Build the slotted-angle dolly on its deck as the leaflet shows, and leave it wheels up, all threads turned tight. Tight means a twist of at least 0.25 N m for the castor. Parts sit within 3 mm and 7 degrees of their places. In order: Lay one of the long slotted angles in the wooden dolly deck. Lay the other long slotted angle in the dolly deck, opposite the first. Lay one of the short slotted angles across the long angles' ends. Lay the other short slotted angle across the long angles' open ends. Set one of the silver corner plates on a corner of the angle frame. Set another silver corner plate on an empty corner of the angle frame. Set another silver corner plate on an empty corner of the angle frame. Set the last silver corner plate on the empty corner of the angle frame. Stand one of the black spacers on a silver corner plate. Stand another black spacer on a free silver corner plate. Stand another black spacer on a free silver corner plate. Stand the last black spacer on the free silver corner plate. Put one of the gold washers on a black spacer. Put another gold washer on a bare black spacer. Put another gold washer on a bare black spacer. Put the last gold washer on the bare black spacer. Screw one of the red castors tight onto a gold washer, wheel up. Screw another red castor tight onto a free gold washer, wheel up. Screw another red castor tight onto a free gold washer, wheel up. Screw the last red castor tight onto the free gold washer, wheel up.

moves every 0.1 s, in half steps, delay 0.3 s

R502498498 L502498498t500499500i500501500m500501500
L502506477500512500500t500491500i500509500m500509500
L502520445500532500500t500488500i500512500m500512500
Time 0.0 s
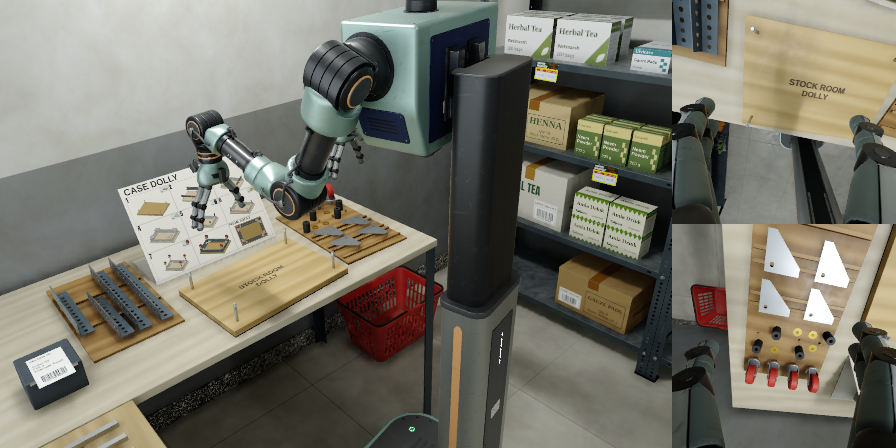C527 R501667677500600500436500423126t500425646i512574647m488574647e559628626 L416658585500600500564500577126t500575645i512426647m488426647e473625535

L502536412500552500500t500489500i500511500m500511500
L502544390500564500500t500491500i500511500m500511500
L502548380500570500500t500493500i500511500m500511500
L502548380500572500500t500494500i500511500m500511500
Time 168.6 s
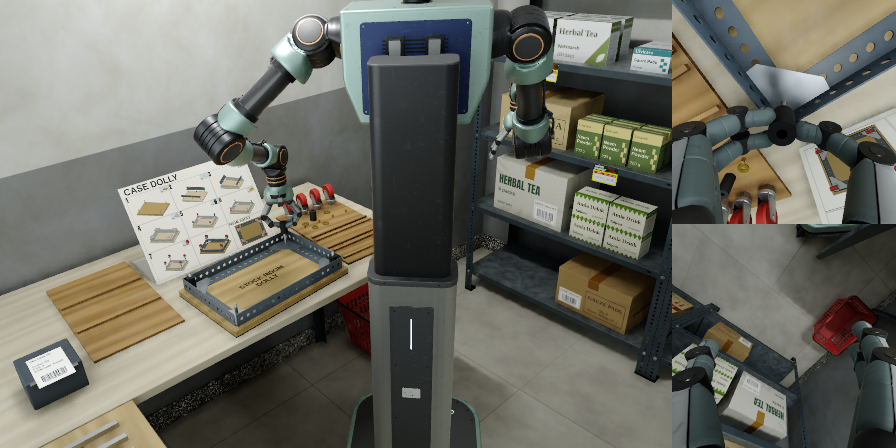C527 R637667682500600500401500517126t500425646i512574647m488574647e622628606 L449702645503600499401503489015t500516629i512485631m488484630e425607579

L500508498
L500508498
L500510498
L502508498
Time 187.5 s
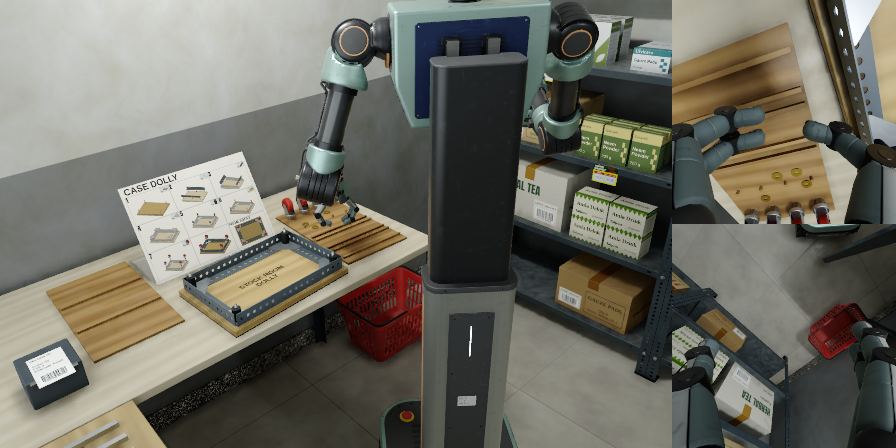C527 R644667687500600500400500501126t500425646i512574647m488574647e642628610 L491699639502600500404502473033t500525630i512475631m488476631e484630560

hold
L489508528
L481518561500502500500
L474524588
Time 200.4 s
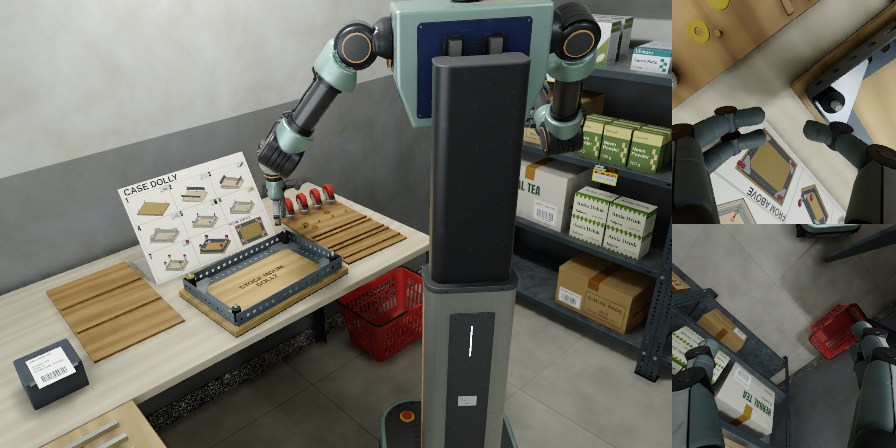C527 R645667687500600500400500501126t500425646i512574647m488574647e643628610 L447703660500600500505500400033t500526630i512476631m488476631e462621585

L565540543502486500500
L536546520502492500500
L511540504
L499524496
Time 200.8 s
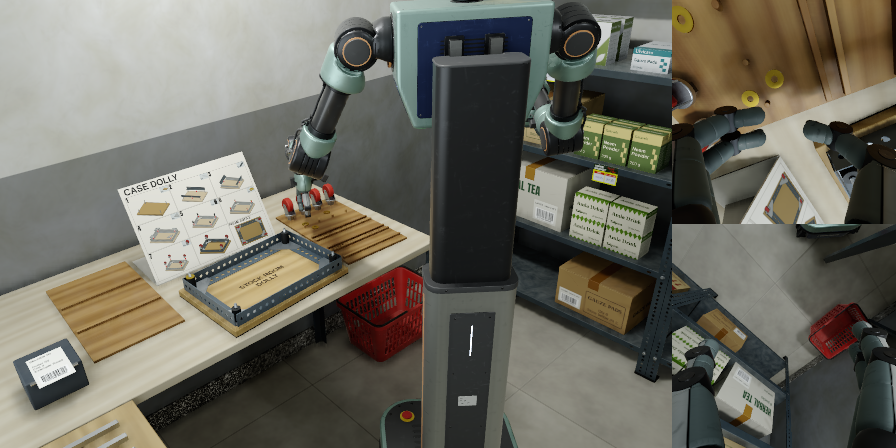C527 R645667687500600500400500501126t500425646i512574647m488574647e643628610 L467705674500600499520499402033t500526630i512476631m488476631e479628598

L497508496
L500500498
hold
L502500498
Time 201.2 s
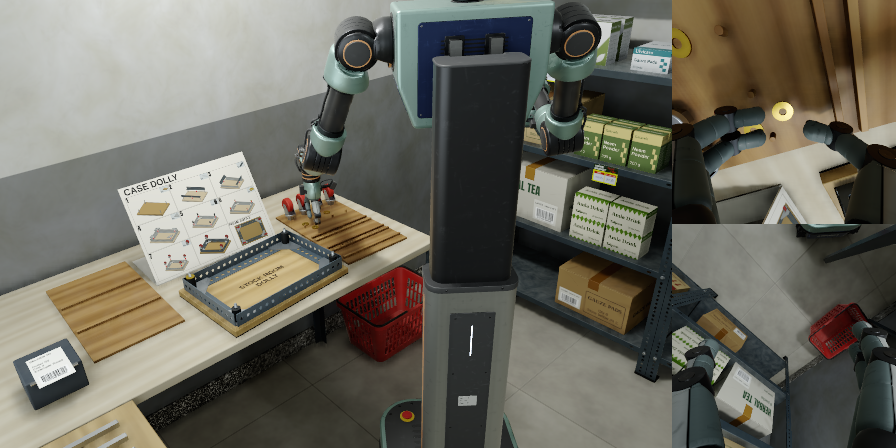C527 R645667687500600500400500501126t500425646i512574647m488574647e643628609 L472714677500600500523500403033t500526630i512476631m488476631e484628603

L501514496
L501528496
L502530498
L502524498
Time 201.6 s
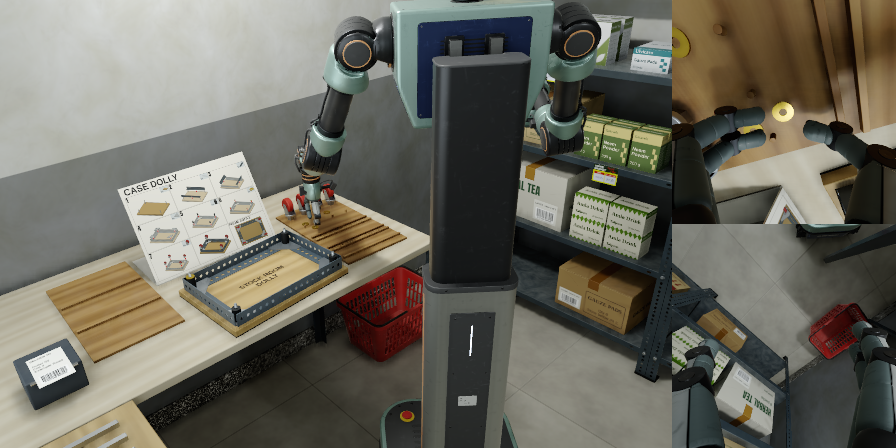C527 R646667687500600500400500501126t500425646i512574647m488574647e643628610 L472714677500600500523500403033t500526630i512476631m488476631e484628603

L500512498
hold
hold
L504500497498502500500t500499500
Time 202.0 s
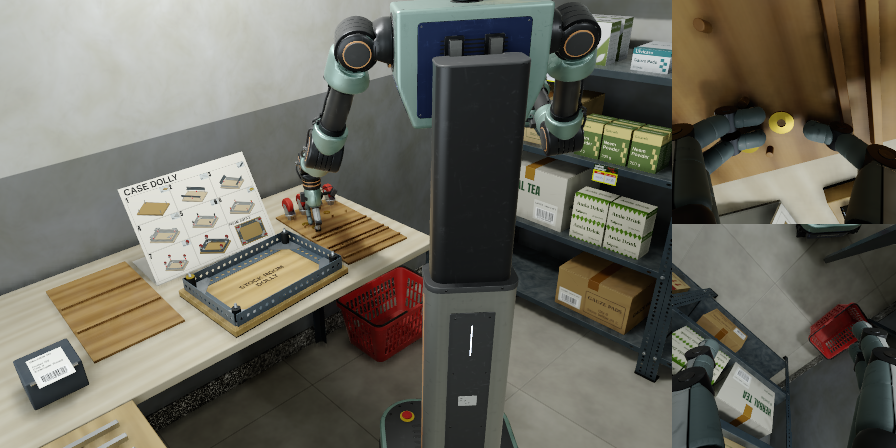C527 R645667687500600500400500501126t500425646i512574647m488574647e643628610 L472720677500600500523500403032t500526630i512476630m488476631e486628606

hold
hold
Lt500495500i500504501m500505500
hold
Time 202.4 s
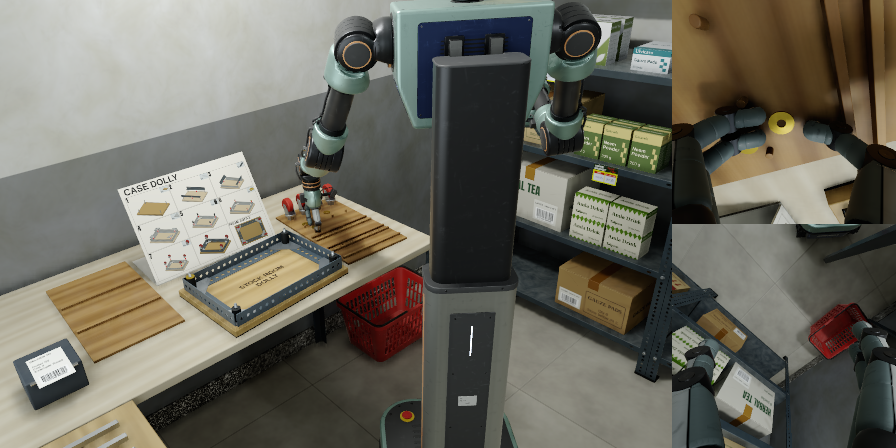C527 R645667687500600500400500501126t500425646i512574647m488574647e643628610 L471721677500600500523500403032t500525630i512477630m488476631e486628606

Lt500495500m500505500
L504500497i500505500m500505500
Lt500498500i500505500m500505500
Lt500498500i500505500m500505500
Lt500497500i500505500m500505500
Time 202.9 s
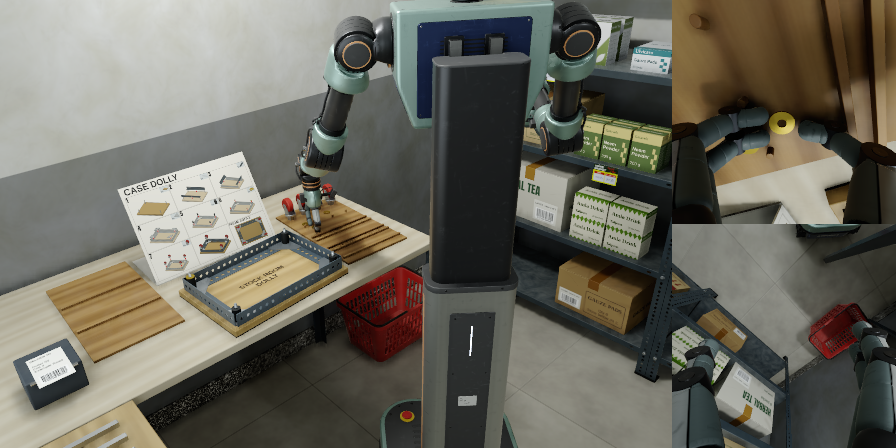C527 R645667687500600500400500501126t500425646i512574647m488574647e643628610 L471721677500600500523500403024t500521630i512479631m488481631e486628606

Lt500496500i500505500m500505500
Li500505500m500505500
Lt500501500i500501500m500501500
Lt500499498i500502498m500502498
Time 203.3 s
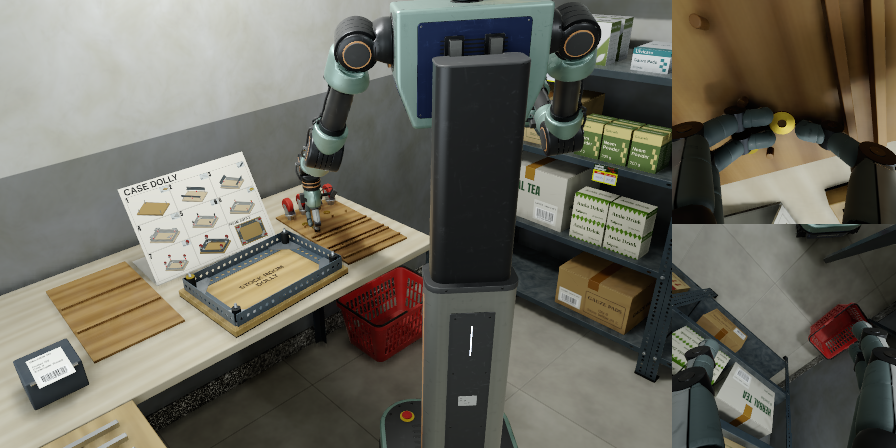C527 R645667687500600500400500501126t500425646i512574647m488574647e643628610 L471721677500600500523500403017t500518630i512483631m488486631e486628606

Lt500497498i500503498m500502498
L503498495t500497498
L501480486500504500500t500496498m500503499
L497462470500508500500
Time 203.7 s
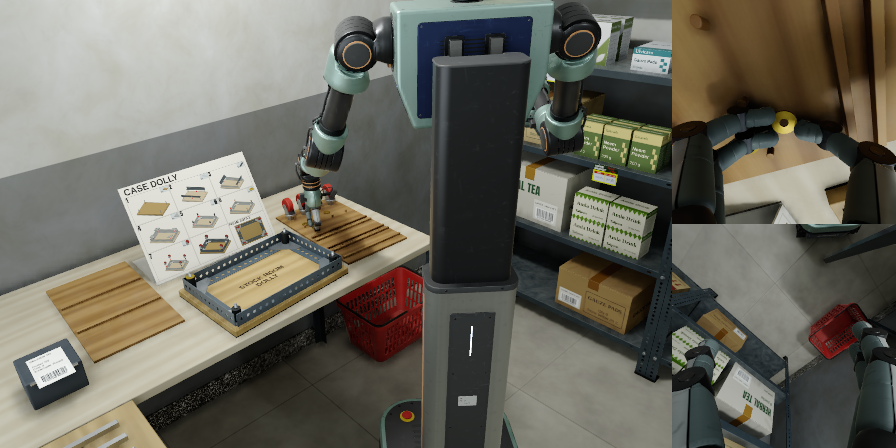C527 R645667687500600500400500501126t500425646i512574647m488574647e643628610 L471721677500600500523500403014t500518630i512485631m488488631e486628606

L489452439500514500500m500502499
L484450411500520500500t500497499
L480450394500526500500
L480450394500526498500t500496498
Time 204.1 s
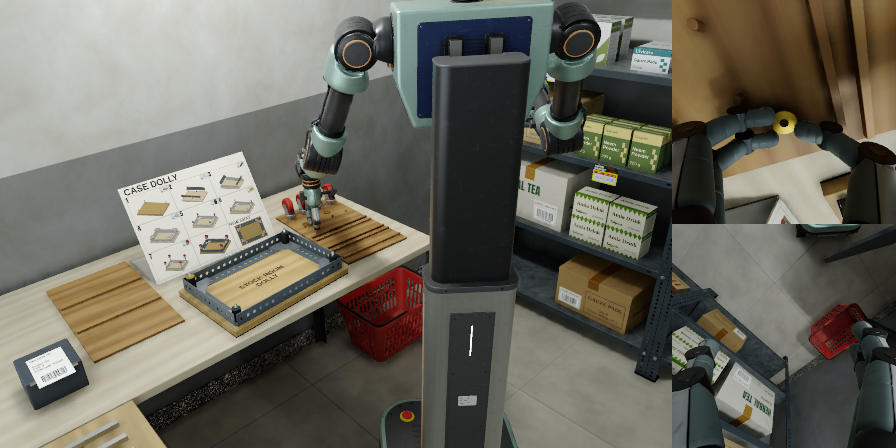C527 R646667687500600500400500501126t500425646i512574647m488574647e643628610 L471717674500600500520500402014t500518630i512485631m488488631e484629601

L482452400498526498500m500503499
L484456411498522500500
L488468435500516500500
L493476452500512498500
